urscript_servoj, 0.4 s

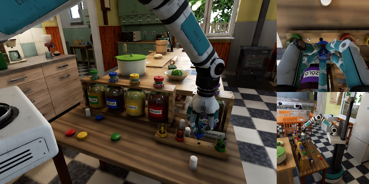R joints 21 53 83 0 44 -77, 640 -215 110, 1 0 -100, 56 83 0, 30, tips 0 -22 145, 22 -6 145, 14 19 146, -14 19 146, -21 -6 145. Torso joints 693. Base. Camera 117 -390 491, 65 65 -40, 69 -72 -3
servoj([0.3581, 0.9176, 1.4463, 0.0063, 0.7710, -1.3440])
rq_move(206)
set_thumb([0.000, -0.022, 0.145])
set_index([0.022, -0.006, 0.145])
set_middle([0.014, 0.019, 0.146])
set_ring([-0.014, 0.019, 0.146])
set_little([-0.021, -0.006, 0.145])
set_torso([0.693])
set_base([0.000, 0.000, 0.0000])

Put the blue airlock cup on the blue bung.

servoj([0.2568, 0.7532, 1.5234, 0.0060, 0.8604, -1.2429])
rq_move(231)
set_thumb([0.000, 0.013, 0.119])
set_index([-0.022, 0.007, 0.104])
set_middle([-0.014, -0.019, 0.104])
set_ring([0.014, -0.020, 0.104])
set_little([0.021, 0.007, 0.106])
set_base([0.000, 0.000, 0.0001])
